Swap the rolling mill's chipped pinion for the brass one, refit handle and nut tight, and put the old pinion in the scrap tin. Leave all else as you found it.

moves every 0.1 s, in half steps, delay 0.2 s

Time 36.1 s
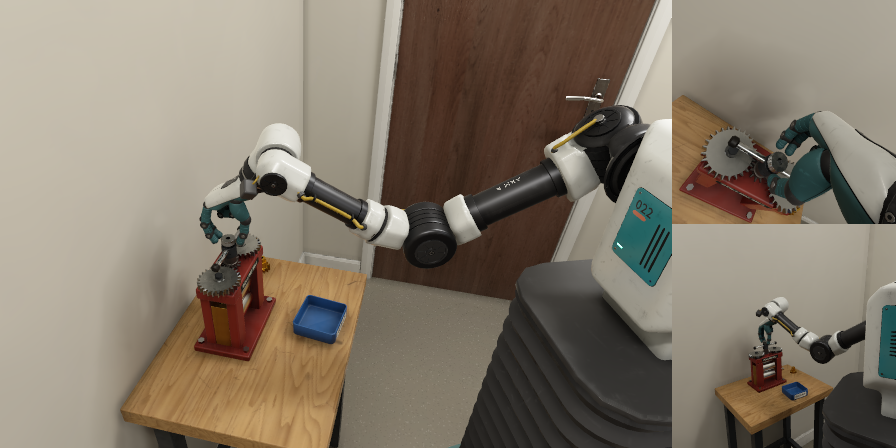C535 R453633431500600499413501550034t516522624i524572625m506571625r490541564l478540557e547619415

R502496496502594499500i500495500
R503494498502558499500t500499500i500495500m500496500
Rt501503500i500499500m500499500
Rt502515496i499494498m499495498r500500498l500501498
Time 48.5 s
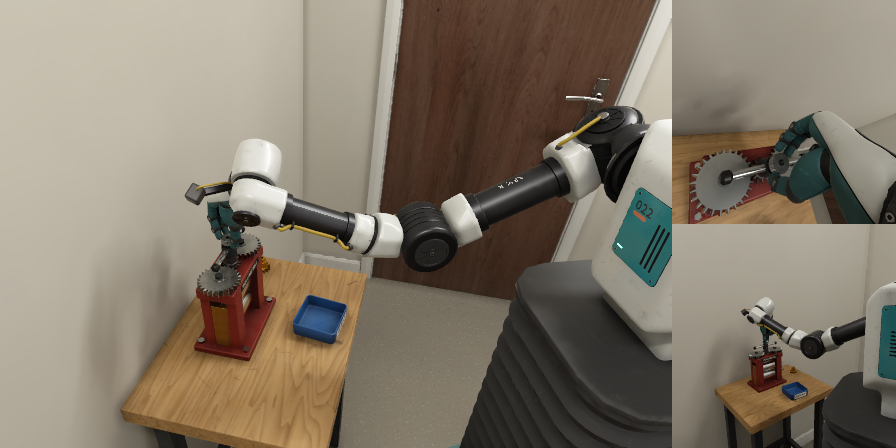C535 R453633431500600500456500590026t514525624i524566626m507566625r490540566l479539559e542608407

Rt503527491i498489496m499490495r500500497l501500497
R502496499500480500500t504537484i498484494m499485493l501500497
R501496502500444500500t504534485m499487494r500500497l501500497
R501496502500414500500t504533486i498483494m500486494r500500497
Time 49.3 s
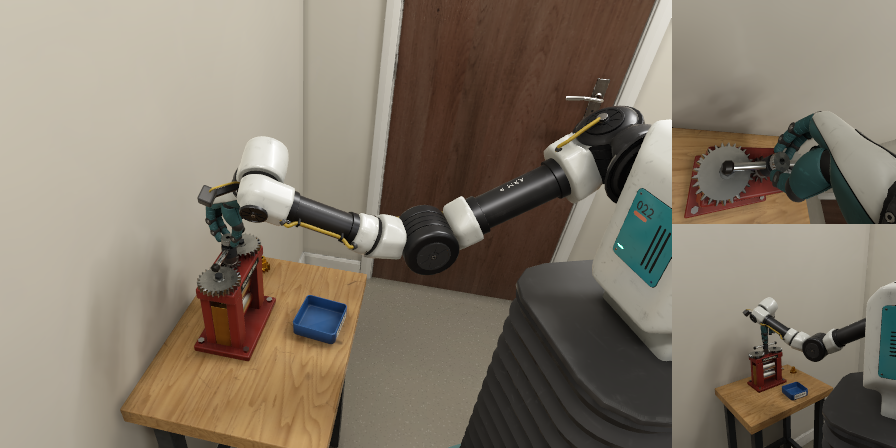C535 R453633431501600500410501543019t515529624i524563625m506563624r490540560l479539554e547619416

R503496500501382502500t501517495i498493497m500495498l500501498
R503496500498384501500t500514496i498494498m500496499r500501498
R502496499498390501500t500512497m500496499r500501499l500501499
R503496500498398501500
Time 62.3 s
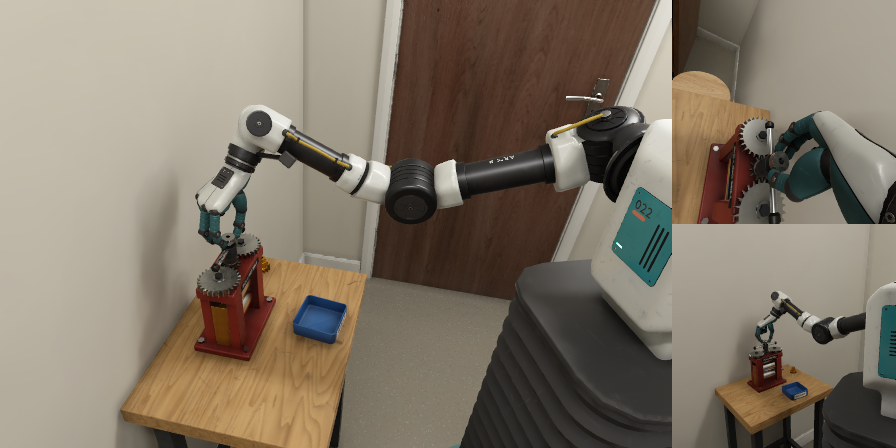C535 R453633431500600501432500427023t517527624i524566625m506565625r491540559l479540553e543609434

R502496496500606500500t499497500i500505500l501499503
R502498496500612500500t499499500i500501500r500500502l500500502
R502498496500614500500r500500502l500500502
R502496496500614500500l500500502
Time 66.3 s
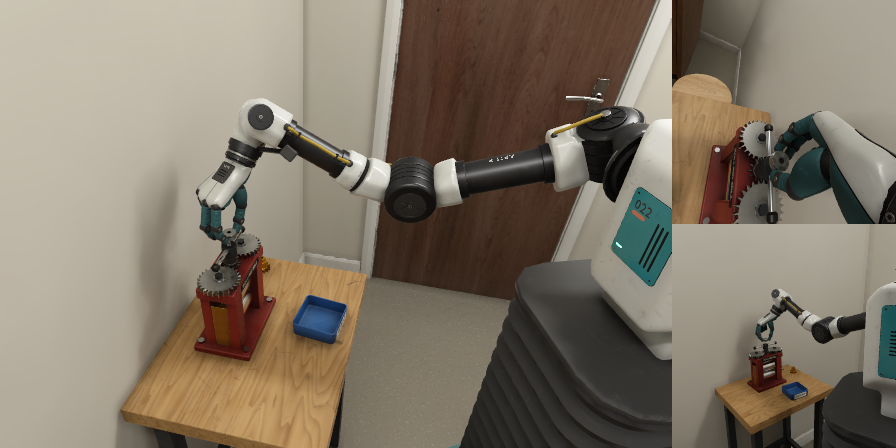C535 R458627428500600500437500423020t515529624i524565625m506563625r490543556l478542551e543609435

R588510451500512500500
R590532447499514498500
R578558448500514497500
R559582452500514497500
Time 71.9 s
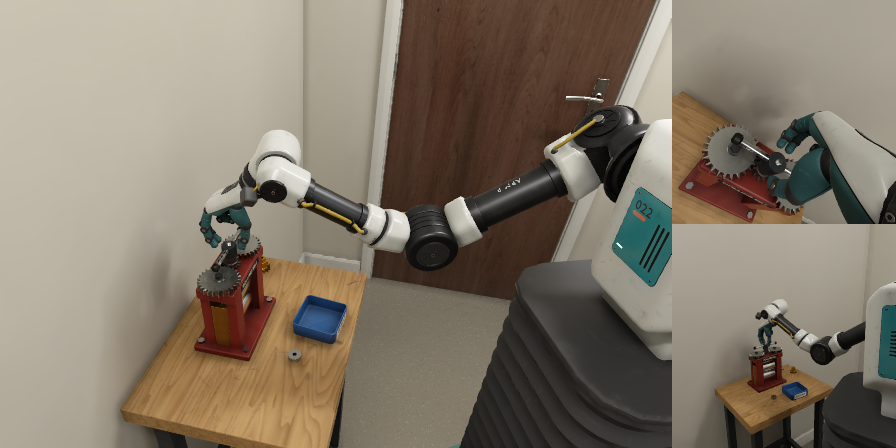C535 R453637431500600500402500520035t515521624i523571625m506571625r490540566l478539560e549622420

Rt500504500i500497500m500497500
Rt500502500
Rt501516496i499491498m499492497r500500498l501501498
Rt502524492i499488496m499489495r500500497
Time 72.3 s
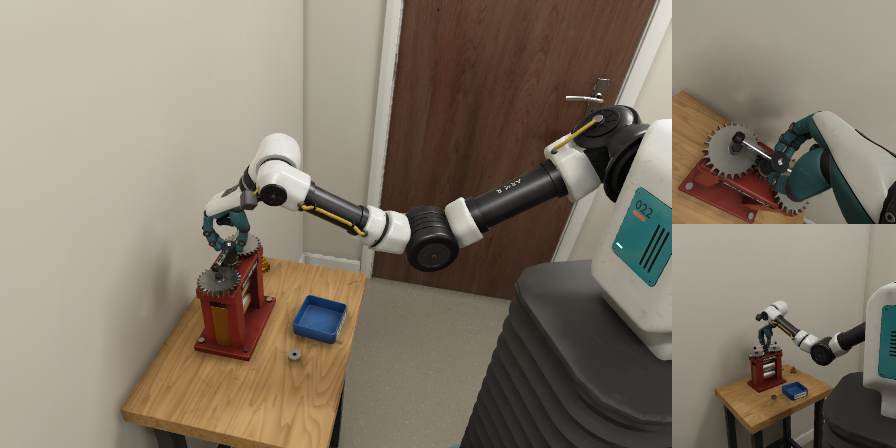C535 R453637431500600500402500520024t515526625i524565626m506564625r490540566l478539560e549622420

Rt502519494i499490497m500492496l501501497
R503484498i498489497m500491497r500500497
R502470499t502516495m500492497r500500497l501500498
R502454499t501516496i498490497m500492498r500500497l500500498
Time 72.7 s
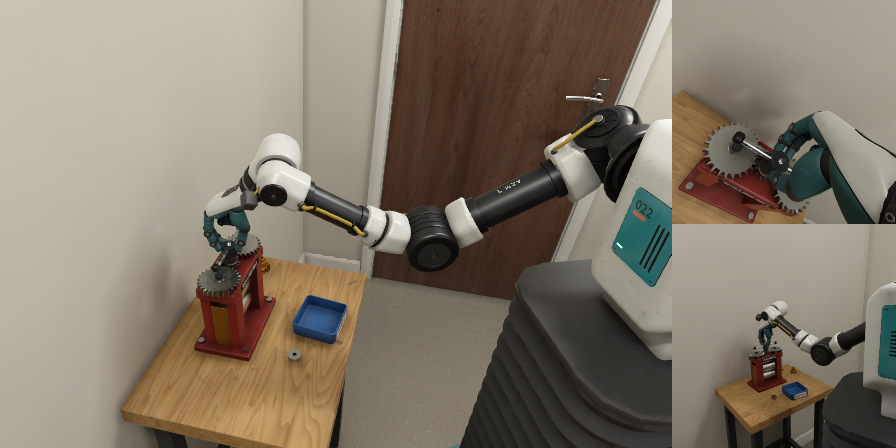C535 R453637431500600500402500520020t515528624i524564625m506562625r490540563l479540557e549622420

R504446499t501515496m500493498r500500497l500500498
R517446510t502517495i499489497m500492497l500500498
R533452525t502520494r500501497l500501498
R554466547t502521494i498489496m499491496l500501498
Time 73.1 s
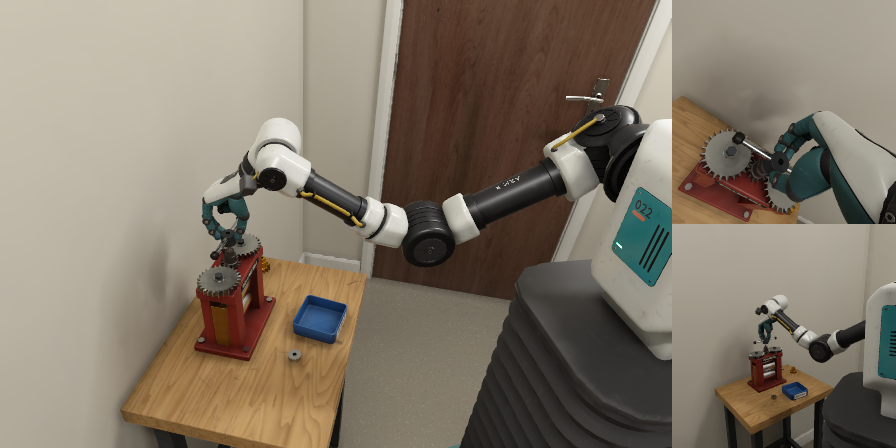C535 R455627433500600500402500520020t515527624i524564626m506562625r490540559l478540554e547619421

R572482564l500501498
R582498571t502520494r500501499
R582508571
R577526565
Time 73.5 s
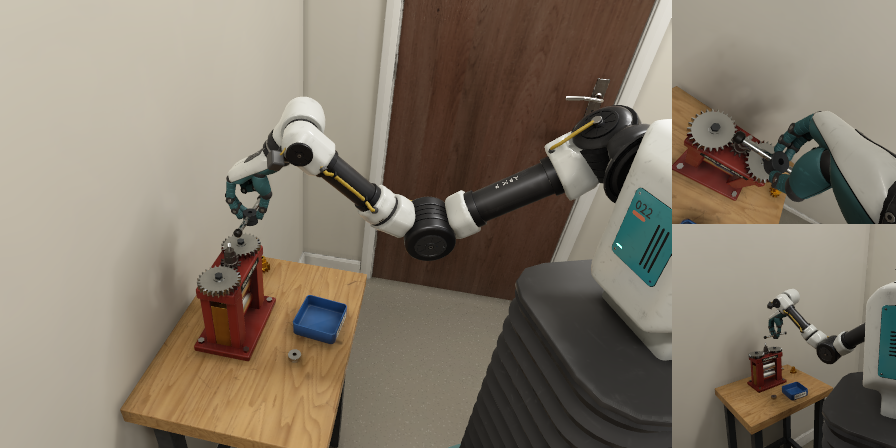C535 R469625446500600500402499520020t515528624i524564625m505561625r490541557l478541551e554625434

R569546561r500501499
R556568546
R542584534
R528598522
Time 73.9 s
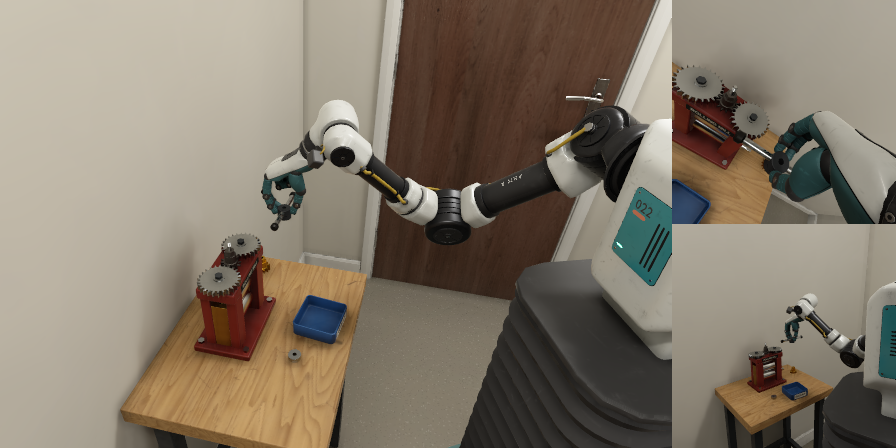C535 R481634457500600501402500520020t515528624i524564625m505561625r490542556l478541551e571631455

R521600515
R514604509
R512606506
R508604504
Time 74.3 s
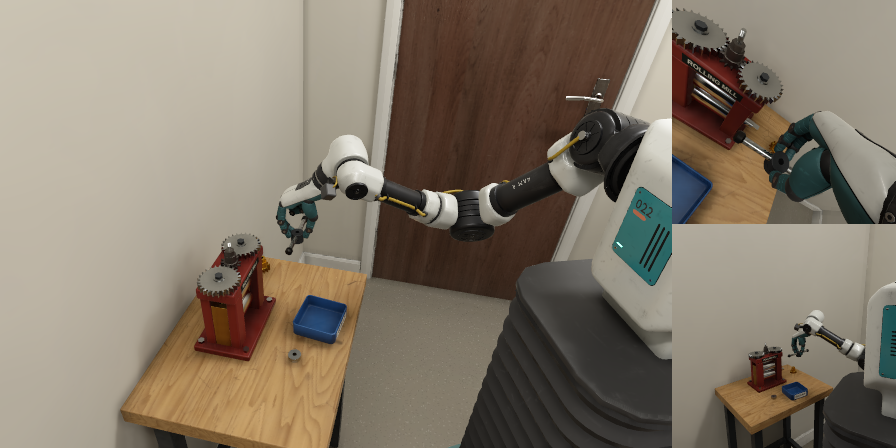C535 R486656461500600500402500520020t515528624i524564625m505561625r490542556l478541551e584637460

R506602501
R504592499
R504576499
R502552499
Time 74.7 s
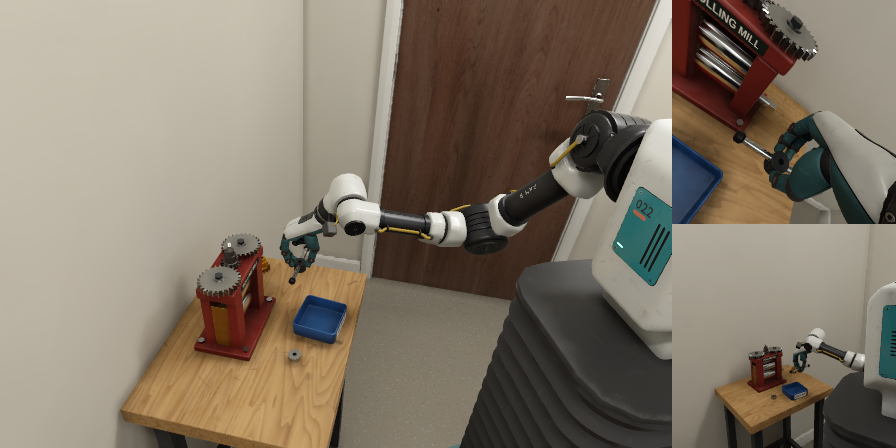C535 R487678462501600500402500520020t515528624i524564625m505561625r490542556l478541551e590642455

R502536499
R502522499
R502514499
R502506499
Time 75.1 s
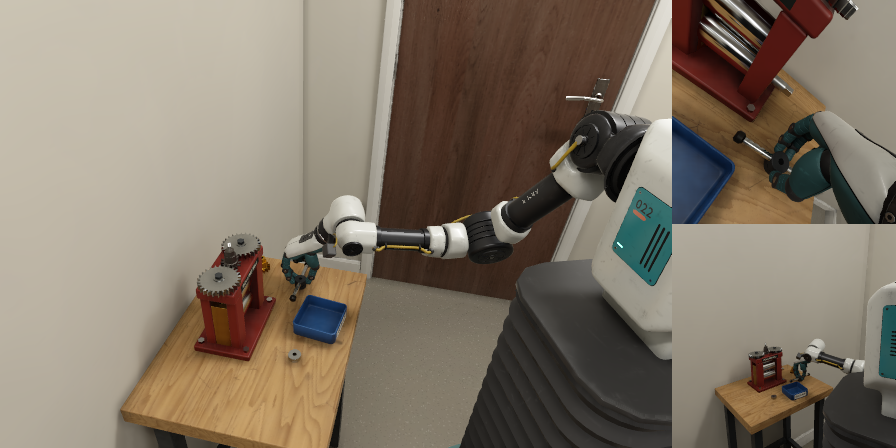C535 R487688462500600500402500520020t515528624i524564625m505561625r490542556l478541551e591644451

hold
hold
Rt501517495i499490497m500493497
R502496499497500500500t500507498i499496499m500497499
Rt500499500i500501500m500501500
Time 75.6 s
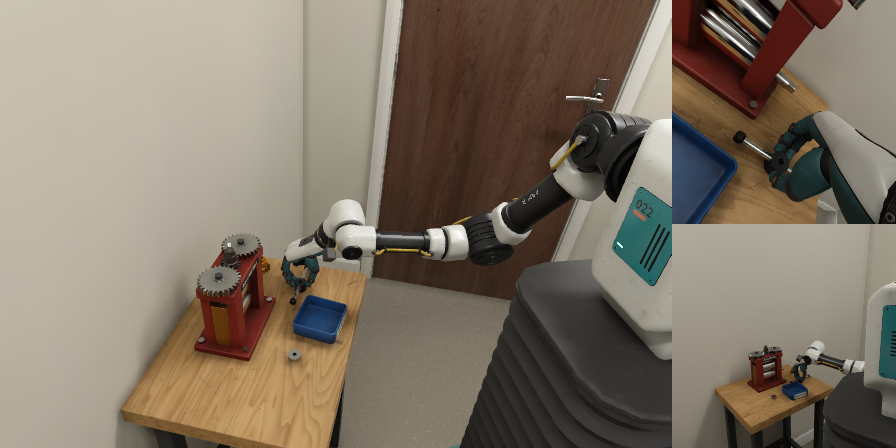C535 R487689462500600500402500520020t515528624i524564625m505561625r490542556l478541551e591644451

Rt500498500i500503500m500503500
Rt500496500i500505500m500505500
Rt500493500i500509500m500511500r500500503l500499501
Rt500495500i500506500r500499504l501498505
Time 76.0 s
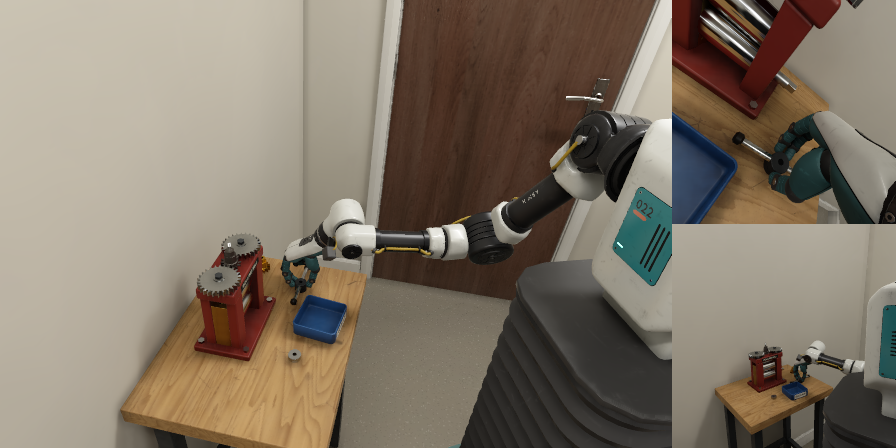C535 R487689462500600499402500520025t515525624i524566625m505564625r490542556l478541551e591644451

Rt500498500m501505500r500497504
R502492499r500499505
R502484499r500499504l500500502
R502478499r500501503l500500502
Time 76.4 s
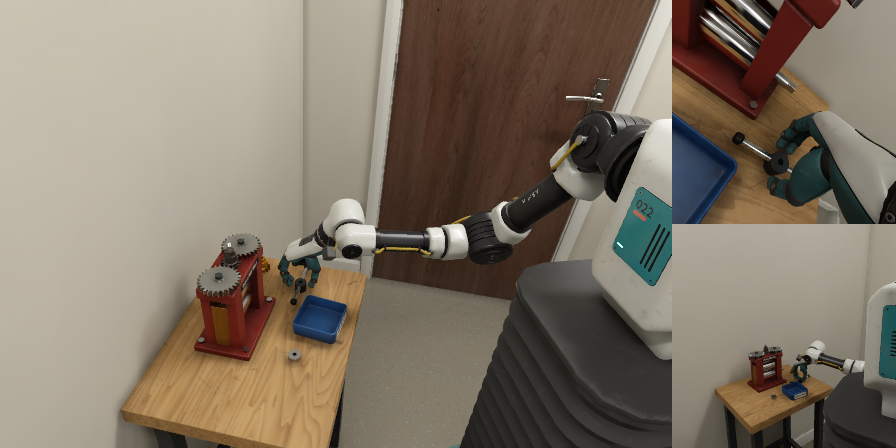C535 R487689462500600499402501520038t515520624i524573625m506573625r490540561l479539556e591644452

R500470497r500500502
R500460497t500502500r500500502l500500502
R500444497t501509499i499496499m500496499r500500501
R500428497t500502500i500499500m500499500r500500501
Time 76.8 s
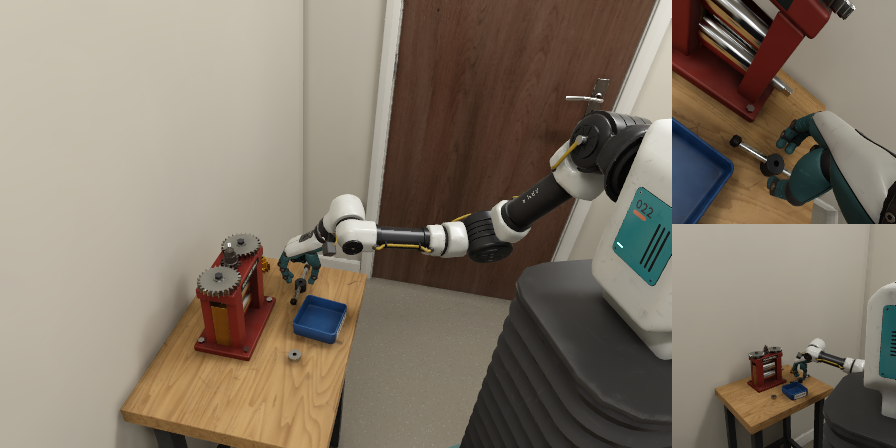C535 R487685462500600499402501520038t515520624i524573625m506573625r490540565l478539558e590643453

R500408497t501509498i500495499m500495499r500500499l501500499
R499394496t500498501i500500501m500500501r500500501l501500501
R495390494
R493390490l500500501
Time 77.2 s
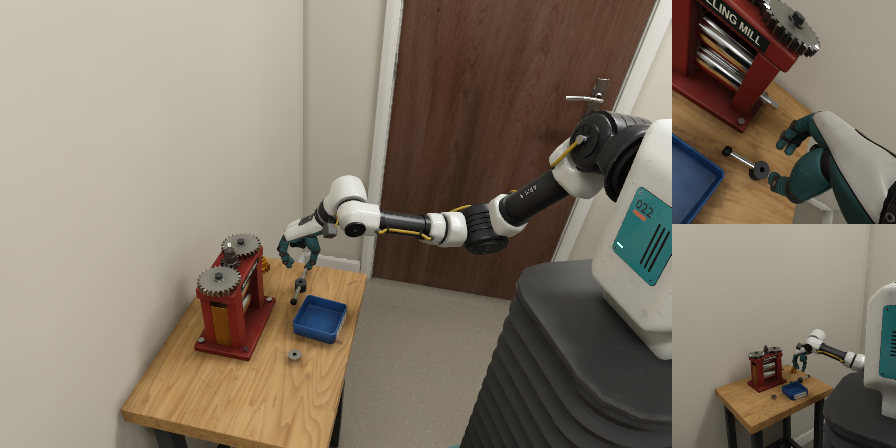C535 R486666462500600499402500520027t516527623i524569625m506569625r490540565l479539559e588639459

R489390488
R485392483
R477398475502500499500
R464404464
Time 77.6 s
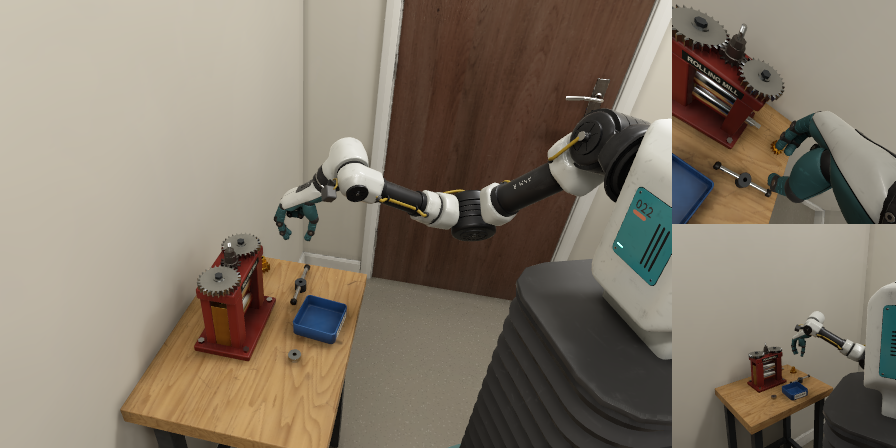C535 R484646460500600499402500520032t515523625i523571626m506571626r490540566l479539560e578633460

R449422451
R438442439
R429466430
R425482428501502502500
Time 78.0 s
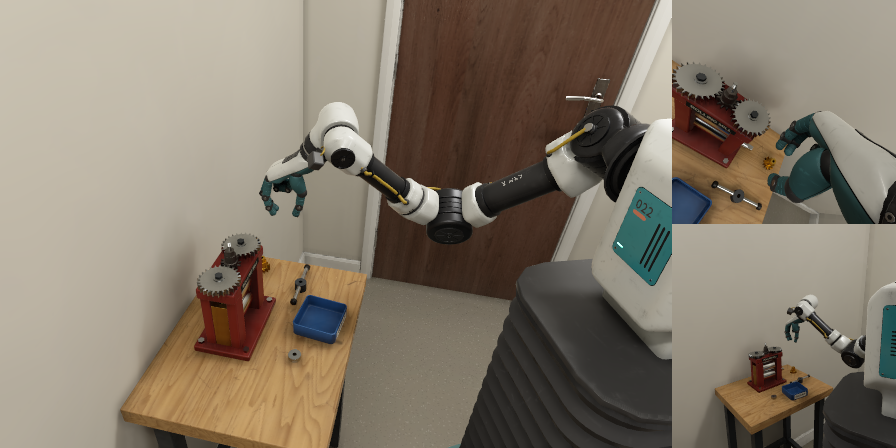C535 R476629452501600499402501520032t515523625i523571626m506571626r490540566l479539560e560628443

R425494428
R430502432
R446518446
R463532463
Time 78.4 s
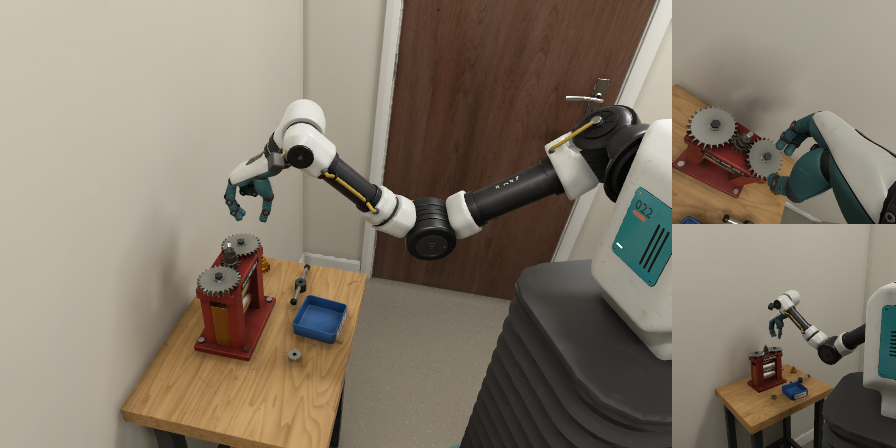C535 R460626437501600500402501521032t515523625i523571626m506571626r490540566l479539560e548620424

R484542482
R498546494
R503550500
R503546500
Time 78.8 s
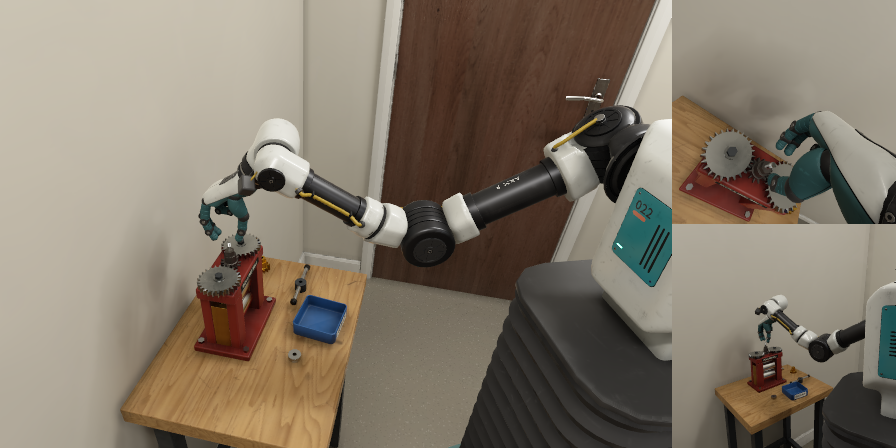C535 R453634431501600500402501521032t515523625i523571626m506571626r490540566l479539560e548621420

R503534498500498500500
R503524498t500507500i500494500m500494500
hold
R502500499501502502500t500507500i500493500m500494500
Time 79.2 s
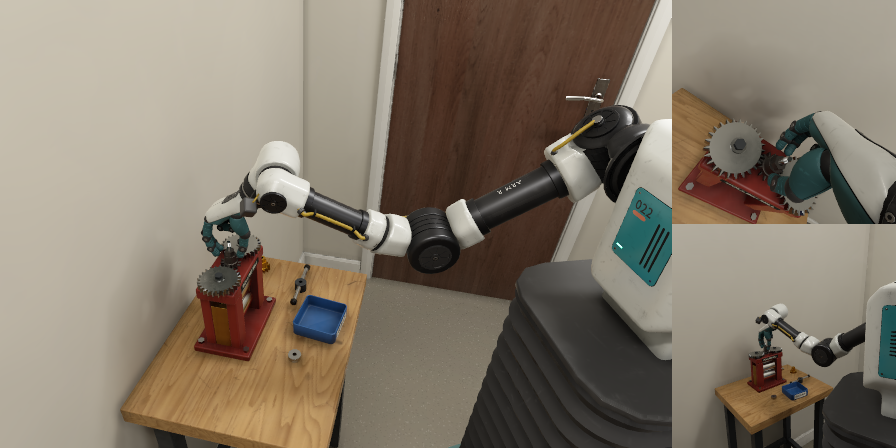C535 R453643431501600500402501520032t515524625i523571626m506570626r490540566l479539560e551624420

Rt500503499i500498499m500498499
Rt501516495i499493498m499493497r500500498l500500498
Rt502527489i499488495m499488494r500500497
Rt503528489i498488496m499489495l501500497
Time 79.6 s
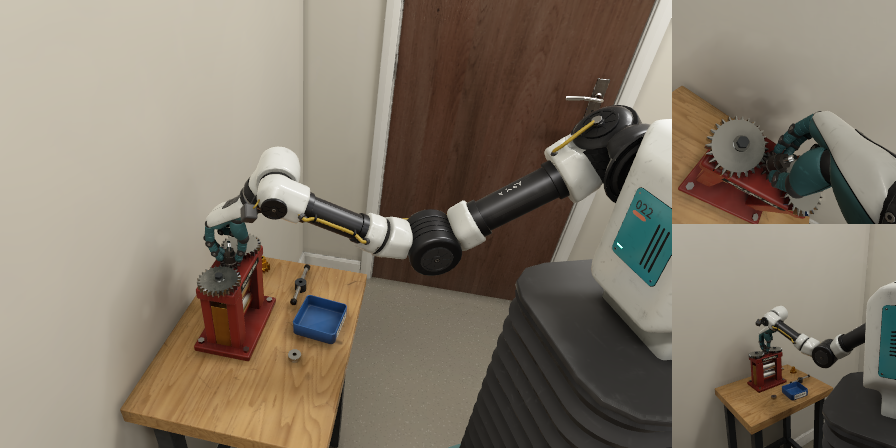C535 R453644431500600500402500521020t515528625i523563625m506564625r490540566l479539560e551624420

R500494500i498487496r500500497
R500482500500500500500t503524491i498489496m500493497r500500497l501501497
R500466500t502522492i499489497m501494498
R500448500r500500497l500500498
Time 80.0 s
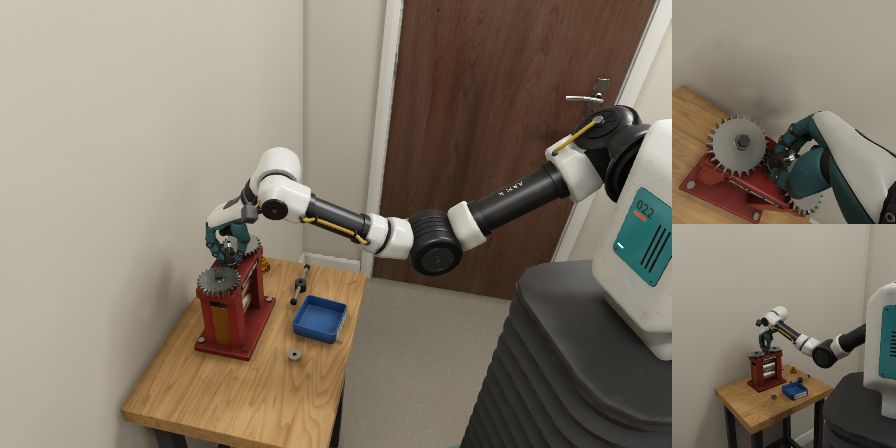C535 R453644431500600500402500521015t515531624i523562625m505560623r491540562l479539556e551624420

R500436500t502521493i498490497m500494498l500500498
R500430500t502520493r499500497l500500498
R500432500l500501498
R514438499m500494498r500501498
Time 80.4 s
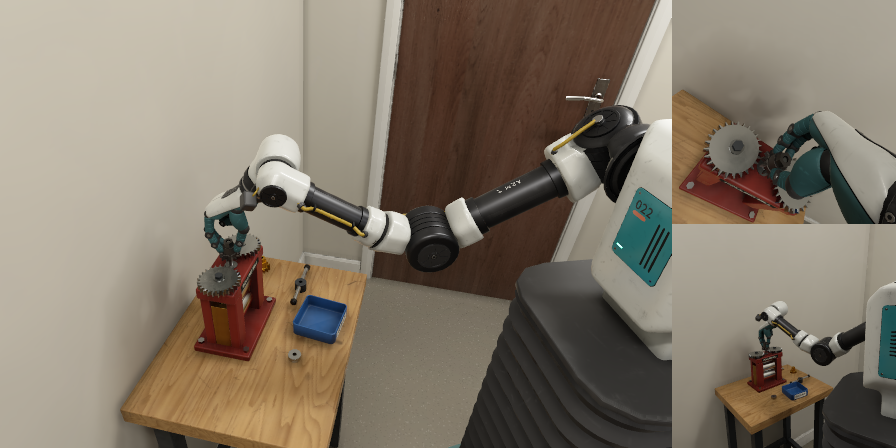C535 R453635431501600500402501521015t515531624i524562625m506560624r491540559l479540553e548620420

R537446500t502519494l500501499
R567470500500498500500r500501499l500501499
R591498503500496500500r499501499
R598528503500494500500
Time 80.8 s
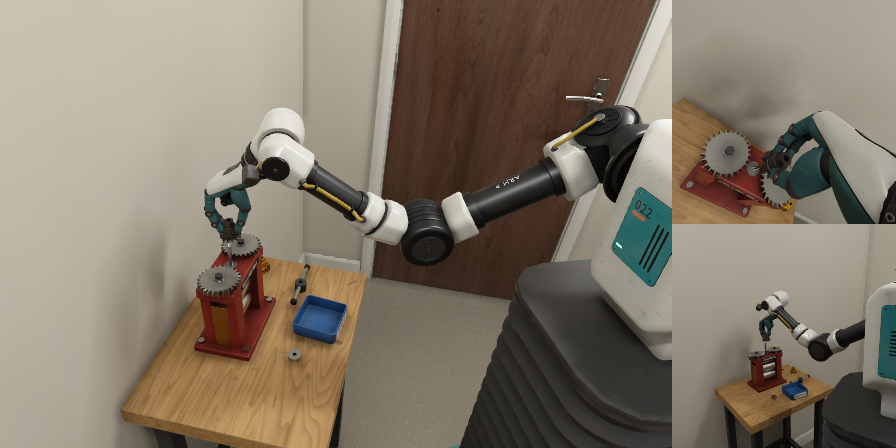C535 R458624431500600500402500521015t515532624i524563625m506561624r490541557l479541552e549621421

R594552500499494498500
R583568499499494498500r500502499
R579578499500494497500
R574580500500494500500
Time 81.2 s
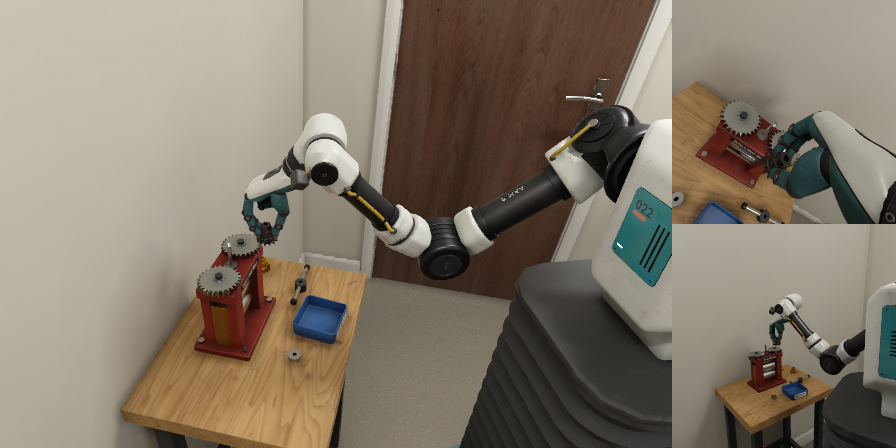C535 R477632432500600500402500517015t515531624i524562625m506561624r490542556l478542551e564636427

R572580500500494500500
R567584500500494500500
R557588500499494498500
R544594500499494498500
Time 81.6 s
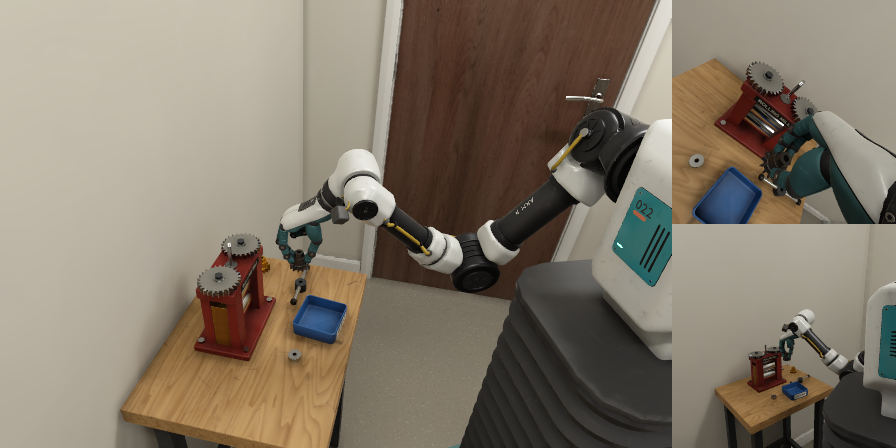C535 R493652433500600500401500513015t515532624i524562625m506561624r490543556l478542551e584647432

R530594500
R519582499500498500500
R509562499
R503534498
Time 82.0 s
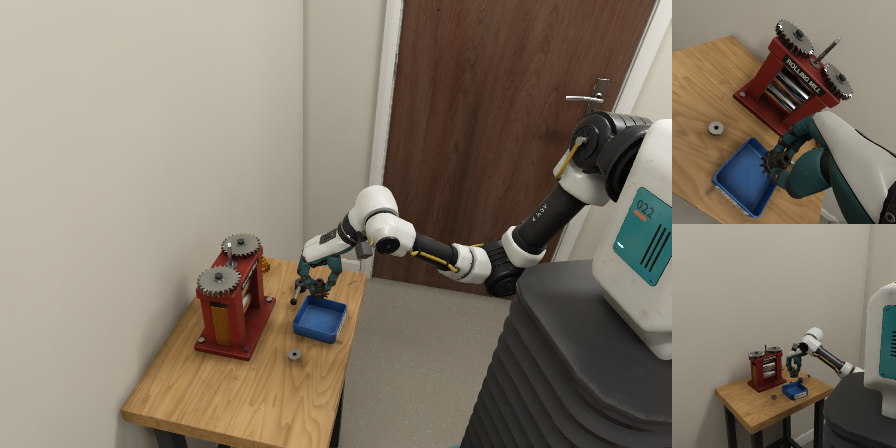C535 R500669433501600500400501510015t515532624i524562625m506561624r490543556l478542551e599651434

R500512497t503518494m500493497
hold
R502496499
hold
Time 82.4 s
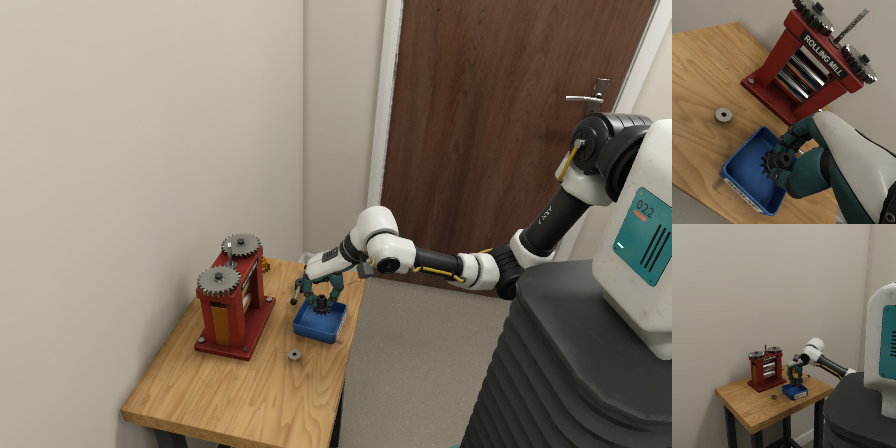C535 R501677433500600500400501509015t516531624i524563625m506561624r490543556l478542551e601652434

R502500499
R502512499
R502528499
R500538497
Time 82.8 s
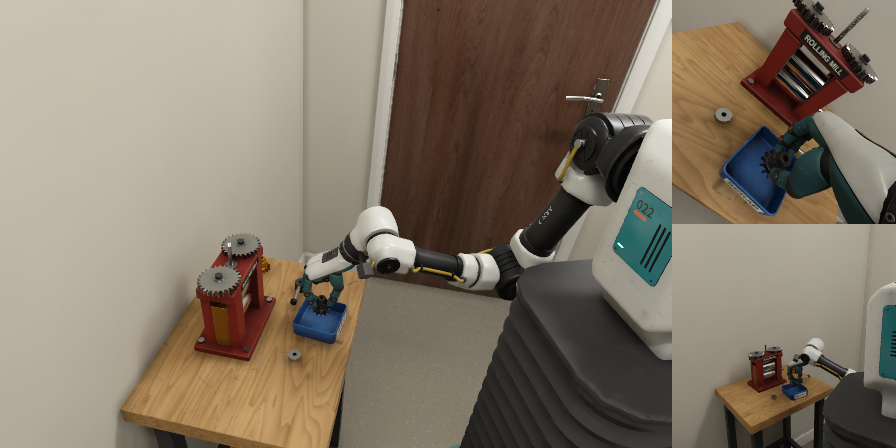C535 R501677433500600500400500510015t516531624i524563625m507561624r490543556l478542551e601652434

R500538497
R502530499501500502500
R502520499
hold
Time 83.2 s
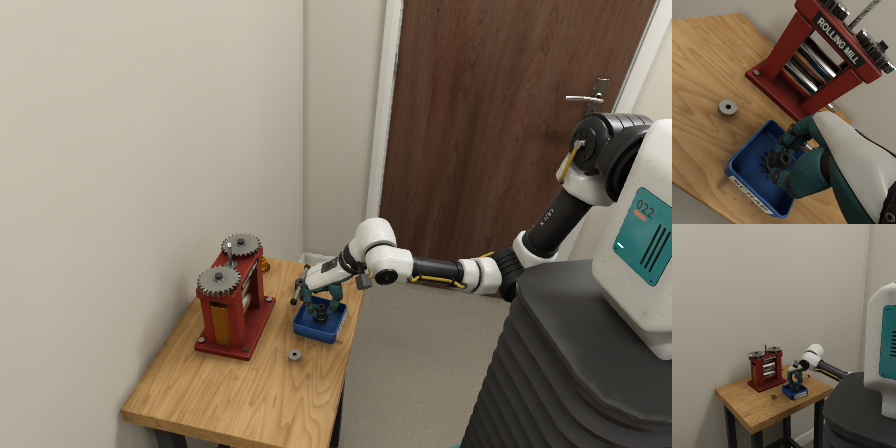C535 R501685433501600500400501510015t516531624i524563625m507561624r490543556l478542551e603653432

hold
hold
hold
R500498497
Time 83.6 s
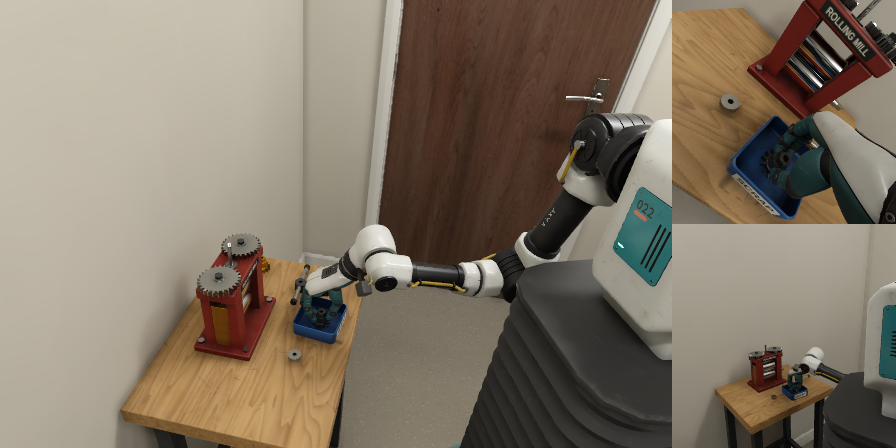C535 R501687433500600500400500510015t516531624i524563625m507560624r490543556l478542551e603653432

R499500498
hold
hold
R502498499t501516495i499491497m499494497
R502498499500498500500t500507498i499496499m500497499
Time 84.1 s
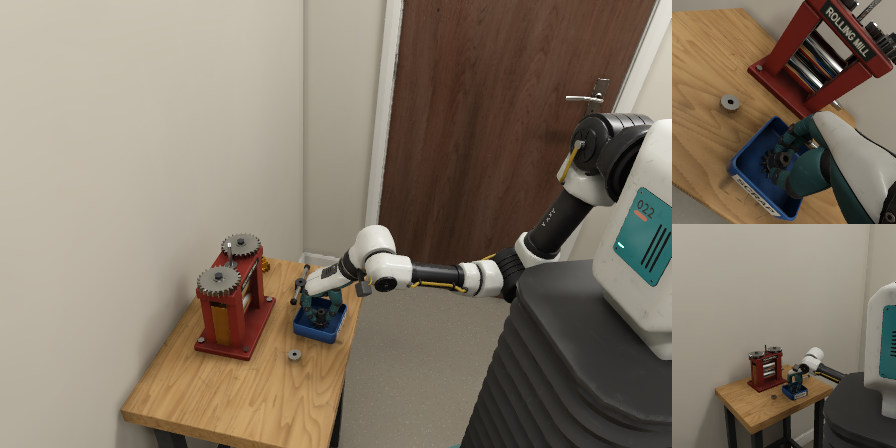C535 R500687433500600500400500510015t516531624i524562625m506560624r490543556l478542551e603653432

Rt500499500i500501500m500501500
Rt500498500i500503500m501503500
Rt500496500i500505500m500505500
Rt500493500i500508500m500509501r500499502l500499501
R500496497t499494500i500508500r500498506l501498505
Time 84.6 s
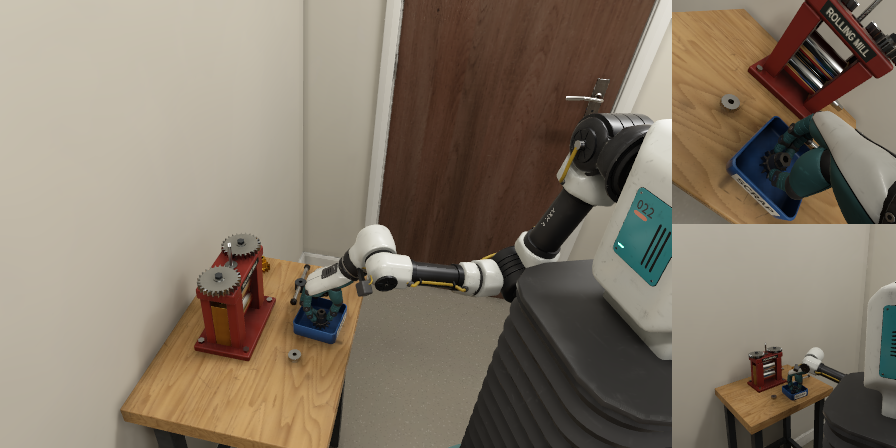C535 R500687433500600500400500509021t516528624i524565625m507563624r490543556l478542551e603653432

Rt499497500i500503500r500499504l500499504
Rr500497504l500499503
R502486499r500498504l500500502
R502474499
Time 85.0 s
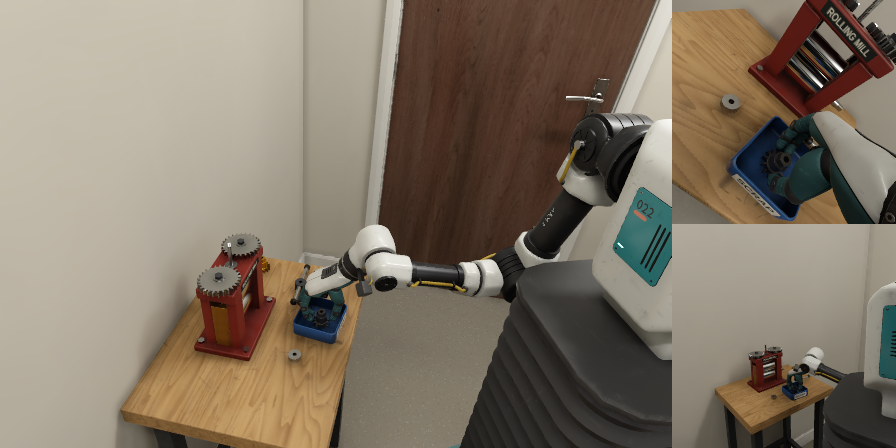C535 R500687433500600500400500509033t515523624i524571625m506570625r490541561l478540555e603653432

R502464499l501500502
R500458497r500500502
R499442498l500500502
R500428500r500501501
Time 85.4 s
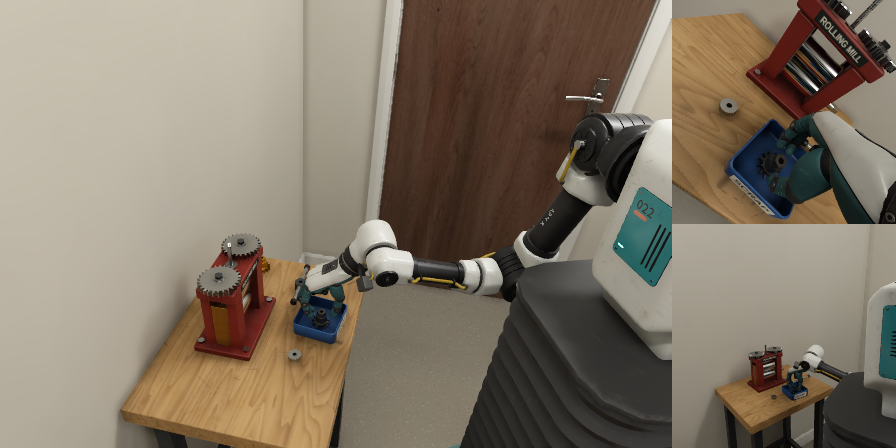C535 R501682433500600500400500509033t515523624i524571625m506571625r490539564l479540557e602652433

R502408499r500501501l500500501
R500394497
R500384497500498500500l501499501
R502384499
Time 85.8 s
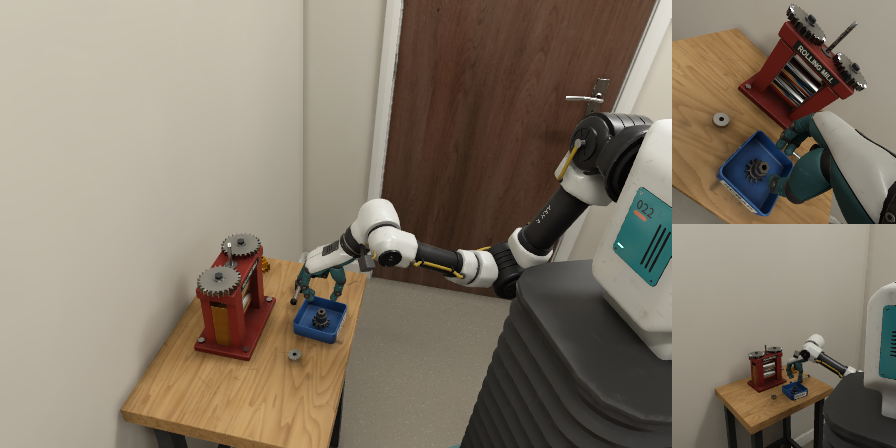C535 R500666433500600500400500509033t515523624i524571625m506571625r490540566l478540559e596651435

R502384499500498500500
R499386498500498500500
R495386504500496500500
R488394514
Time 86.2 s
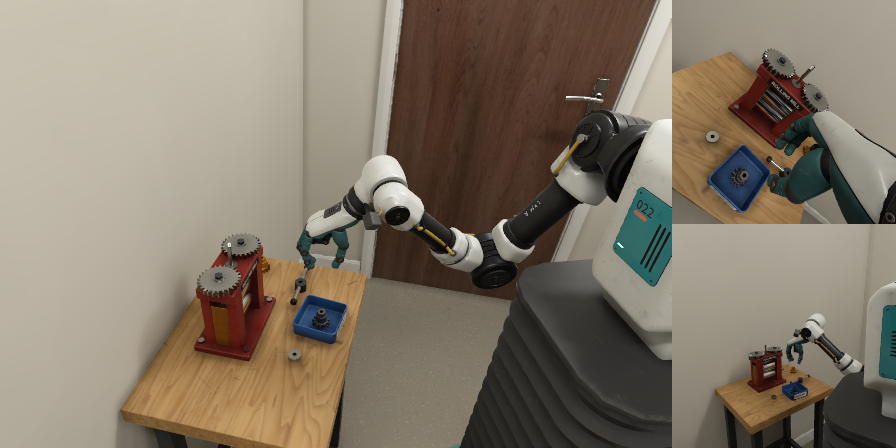C535 R500643433499600500400499507033t515523624i524571625m506571625r490540566l479539560e583645438

R468422541502498499500
R447458566500498497500
R433482581500498500500
R431492585498498501500
